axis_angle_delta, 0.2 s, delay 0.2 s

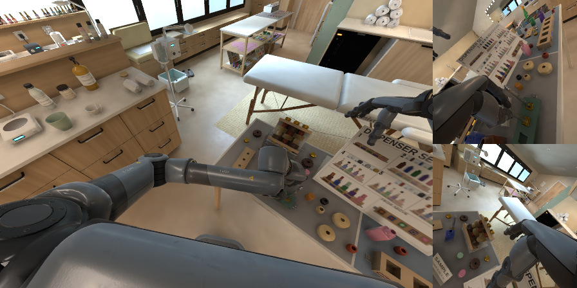R 519 -386 1192, 0 0 -100, 100 9 0, 96, tips 17 -13 122, 29 106 123, 6 107 125, -18 107 121. L 383 -217 994, 7 -5 -100, -32 95 -7, 3, tips 17 -36 124, 24 -55 124, 6 -56 126, -13 -49 121. Base. Camera 124 12 1523, 60 10 -79, 17 -99 0

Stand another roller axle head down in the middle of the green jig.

right position: 0.0 0.0 0.0; thumb: 0.0 0.0 0.0; index: 0.0 0.0 0.0; middle: 0.0 0.0 0.0; ring: 0.0 0.0 0.0
left position: 0.0 0.0 0.0; gripper: 1.4; thumb: 0.0 0.7 0.0; index: 0.1 -0.7 0.0; middle: 0.0 -0.8 0.0; ring: -0.1 -0.9 0.0
base: 0.0 0.0 0.0
